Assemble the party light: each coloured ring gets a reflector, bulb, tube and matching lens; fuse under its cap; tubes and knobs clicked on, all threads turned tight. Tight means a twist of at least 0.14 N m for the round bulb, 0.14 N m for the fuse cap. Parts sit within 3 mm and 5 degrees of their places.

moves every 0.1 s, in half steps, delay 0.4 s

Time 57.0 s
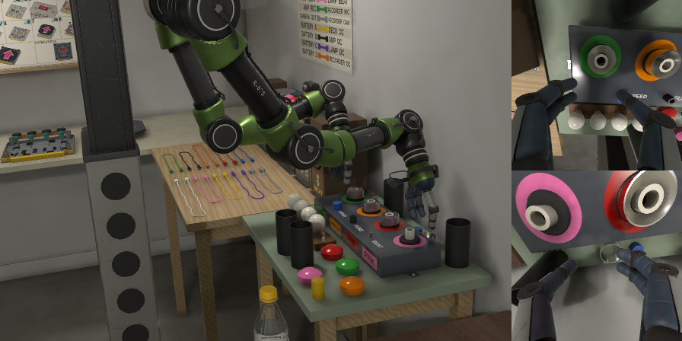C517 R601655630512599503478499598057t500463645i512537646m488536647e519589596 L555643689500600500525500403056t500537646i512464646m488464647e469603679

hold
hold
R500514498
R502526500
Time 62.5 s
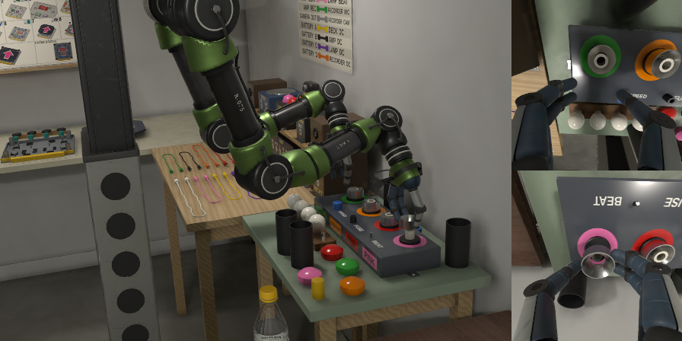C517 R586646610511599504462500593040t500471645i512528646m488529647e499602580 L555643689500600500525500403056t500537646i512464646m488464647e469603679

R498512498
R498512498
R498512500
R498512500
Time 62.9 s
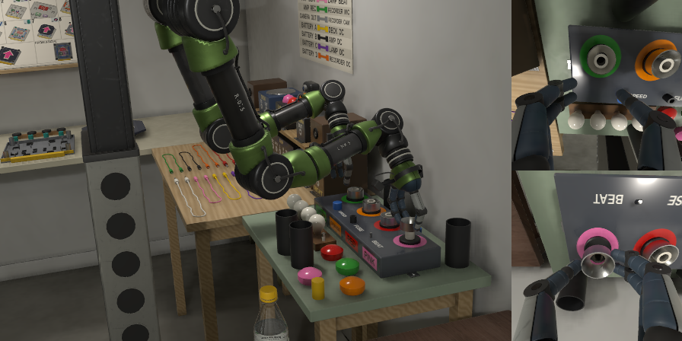C517 R586648610511599504462500593040t500471645i512528646m488529647e499602580 L555643689500600500525500403056t500537646i512464646m488464647e469603679

R498512500
R498512498
R498512498
R498512498
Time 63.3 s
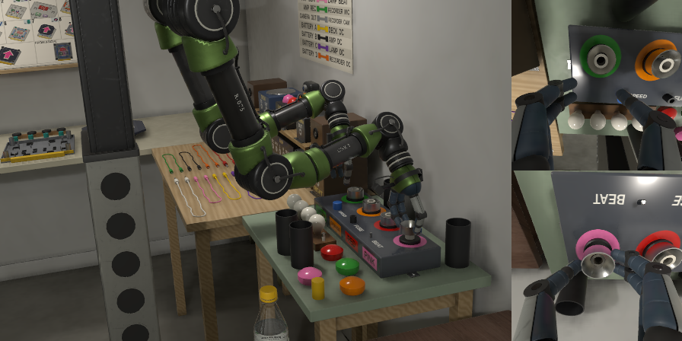C517 R586650610511599504462500593040t500471645i512528646m488529647e499602580 L555643689500600500525500403056t500537646i512464646m488464647e469603679

R498510498
hold
hold
hold
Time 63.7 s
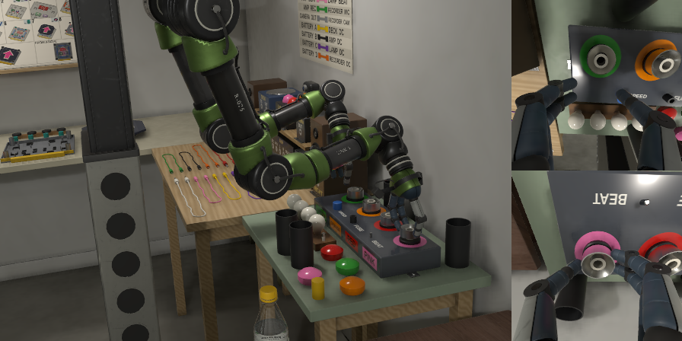C517 R586652610511599504462500593040t500471645i512528646m488529647e499602580 L555643689500600500525500403056t500537646i512464646m488464647e469603679

Rt500507498i500495499m500493498
Rt500503500i500498500m500497500
Rt500499500i500501500m500501500
Rt500498500i500502500m500502500
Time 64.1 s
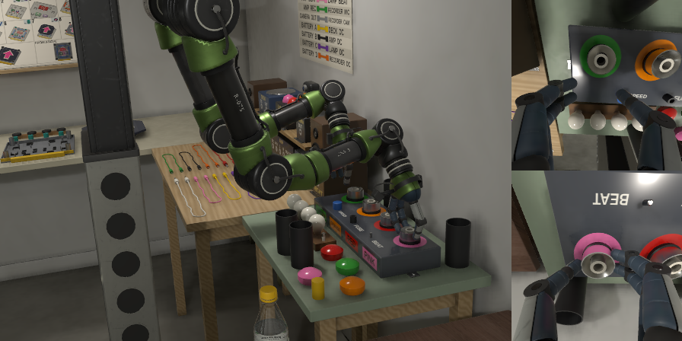C517 R586654610511599504462500593040t500471645i512528646m488529647e499602580 L555643689500600500525500403056t500537646i512464646m488464647e469603679

Rt500497500i500503500m500503500
Rt500496500i500504500m500504500
Rt500493500i500506500m500506500
Rm500504500
Ri500504500m500503500
hold
R498496500
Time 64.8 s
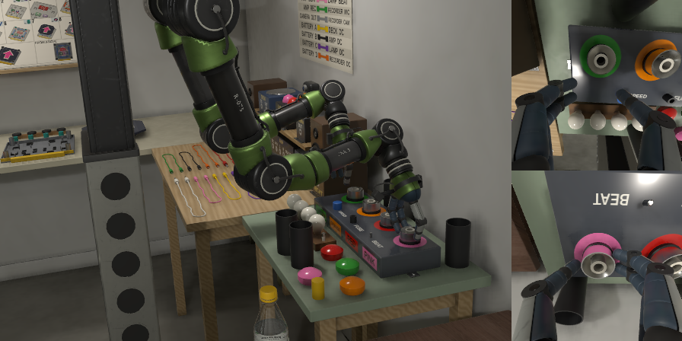C517 R586654610511599504462500593048t500467645i512532646m488533647e499602580 L555643689500600500525500403056t500537646i512464646m488464647e469603679

R498478500
R498458502
R507452517
R517456541500498500500
R534474574502496502500
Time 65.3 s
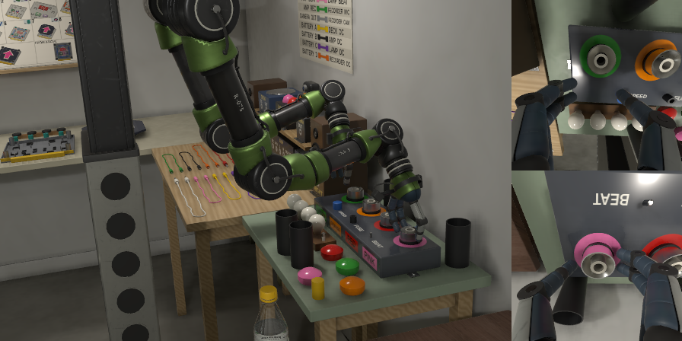C517 R586654610511599504462500593057t500462645i512536646m488537647e499602580 L555643689500600500525500403056t500537646i512464646m488464647e469603679

R546490603502494502500
R554512622502494500500
R552532626502494500500
R541554621502492500500
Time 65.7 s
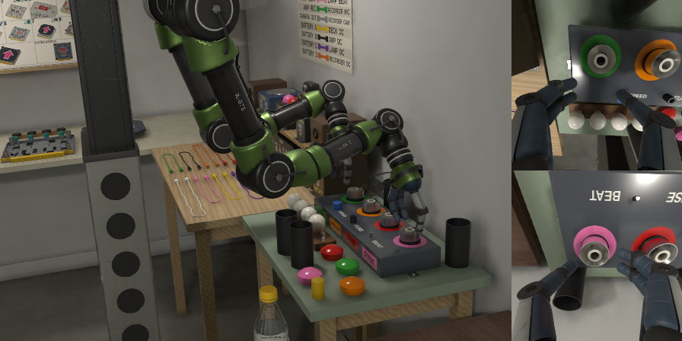C517 R587647613511599504462500593057t500462645i512536646m488537647e501601582 L554643689500600500525500403056t500537646i512464646m488464647e469603679

R531570610502490498500
R513572587500486498500
R503564562500486498500
R497542534500490498500
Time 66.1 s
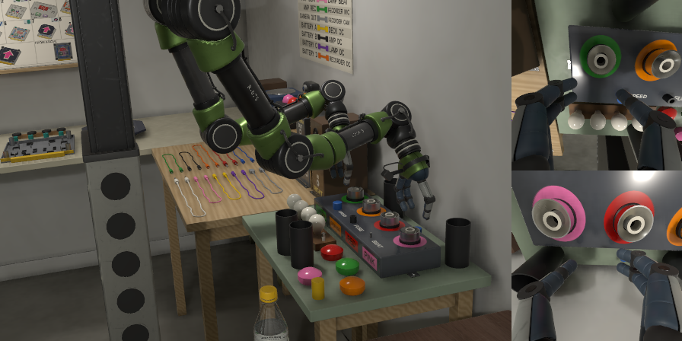C517 R596648632510599505459499591057t500462645i512536646m488537647e513593593 L555643689500600500525500403056t500537646i512464646m488464647e470603679

hold
R496506502
hold
hold
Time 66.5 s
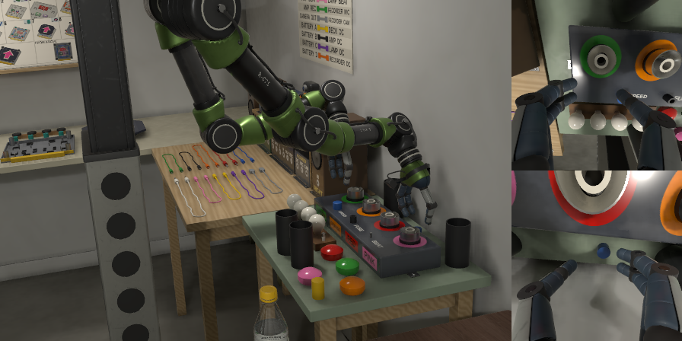C517 R600660648510599506453500588057t500462645i512536646m488537647e522583606 L555643689500600500525500403056t500537646i512464646m488464647e469603679

hold
Rt500507500i500493500m500492500
Rt500502500i500499500m500499500
Rt500505500i500496500m500496500
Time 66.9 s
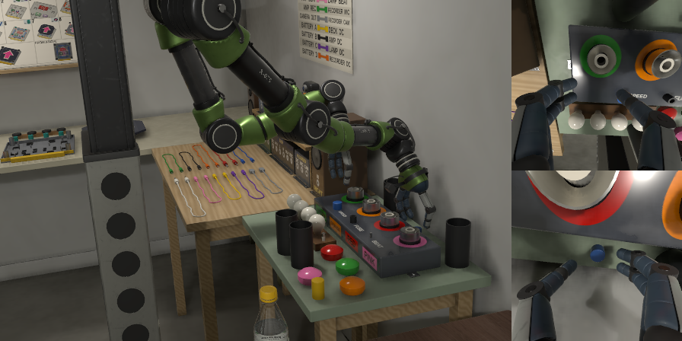C517 R600663650511599506451500587057t500462645i512536646m488537647e523581607 L554643689500600500525500403056t500537646i512464646m488464647e469603679

Rt500505500i500495500m500495500
Ri500495500
Rt500505500i500495500m500495500
Rt500501500i500499500m500499500
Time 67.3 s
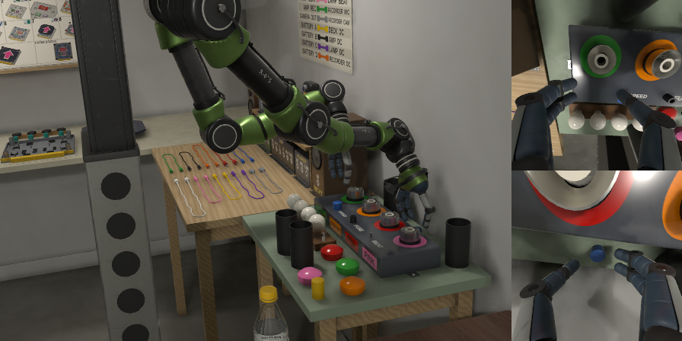C517 R600663650511599506451500587050t500466645i512534646m488533647e523581607 L555643689500600500525500403056t500537646i512464646m488464647e469603679

Rt500504499i500497499m500497499
Rt500502500i500498500m500498500
Rt500502500
Rt500505499i500496500m500496499
Rt500500501i500499500m500499500
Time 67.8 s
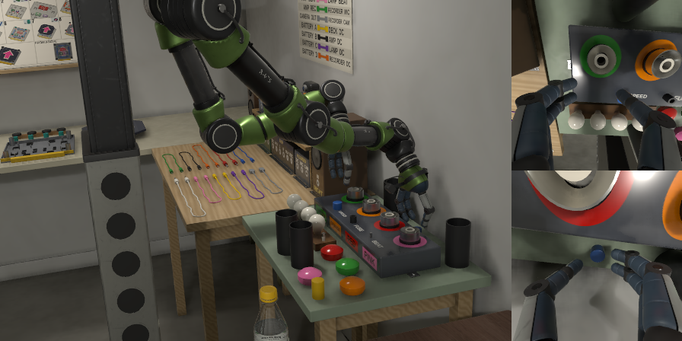C517 R600663650511599506451500587038t500473645i512528646m488527646e523581607 L555643689500600500525500403056t500537646i512464646m488464647e469603679

R498504498t500499500
R498518498
R500530500
R500534500
R498528500
R496518498
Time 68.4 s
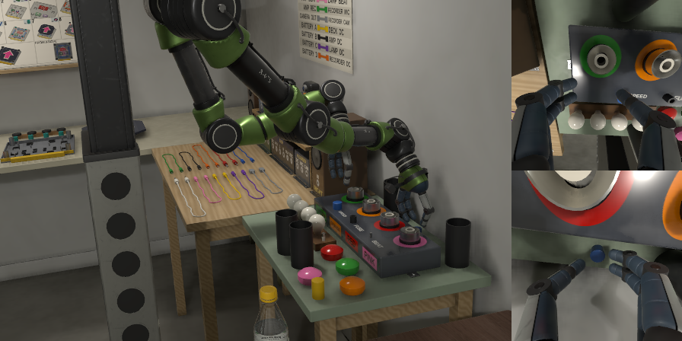C517 R600663650511599506451500587034t500474645i512525646m488525646e523581607 L555643689500600500525500403056t500537646i512464646m488464647e469603679

hold
R498500496
hold
hold
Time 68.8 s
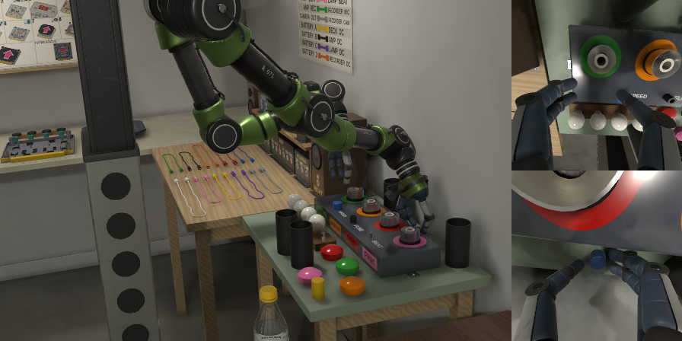C517 R600668650511599506451500587035t500473645i512526646m488526647e526577610 L555643689500600500525500403056t500537646i512464646m488464647e469603679

hold
Rt500503500i500497500m500497500
Rt500504500i500496500m500495500
Rt500504500i500496500
Rt500504500i500496500m500495500
